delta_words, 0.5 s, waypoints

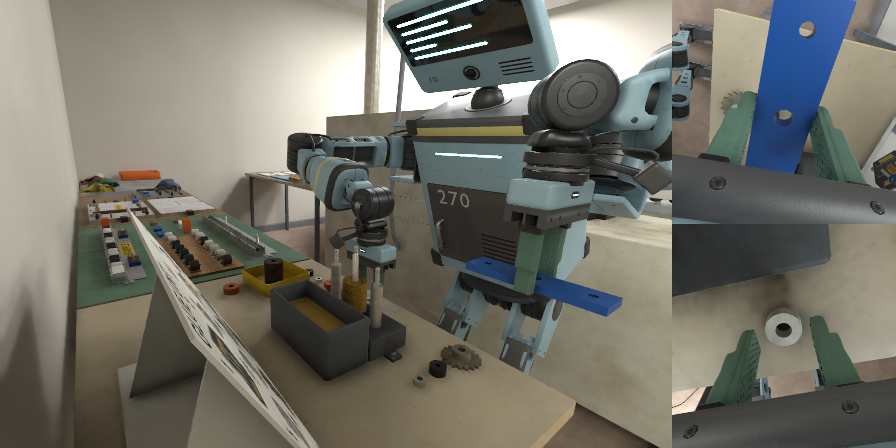R 81 340 725, 0 100 0, -60 0 80, 42. L 249 161 396, -2 100 0, -82 -2 -58, 44. Base. Camera 369, 0 24 97, 100 -2 0

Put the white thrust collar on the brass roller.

R down 14 tipaway 0 L right 1 up 2 near 1 tipaway 1 close 11 B500500500
